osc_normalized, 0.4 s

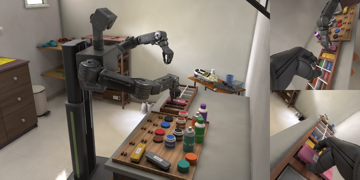R 509 135 71, 3 0 -100, 16 99 1, 36, tips 13 15 104, 20 64 105, 5 64 105, -9 36 47, -18 35 43. L 429 332 273, 0 -1 -100, -71 71 -1, 15, tips 13 -25 105, 20 -53 105, 5 -54 105, -9 -34 55, -18 -33 50. Base. Camera 622 -1353 734, -23 90 -37, 97 24 0

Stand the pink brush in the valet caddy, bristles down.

[-0.001, 0.002, -0.015, 0.000, 0.000, 0.000, 0.00, -0.007, -0.133, 0.026, 0.008, 0.083, 0.010, 0.001, 0.077, 0.018, 0.000, 0.000, 0.000, 0.000, 0.000, 0.000, 0.000, 0.000, 0.000, 0.000, 0.000, 0.000, 0.62, 0.000, 0.000, 0.000, 0.000, 0.000, 0.000, 0.000, 0.000, 0.000, 0.000, 0.000, 0.000, 0.000, 0.000, 0.000, 0.000, 0.000, 0.000]
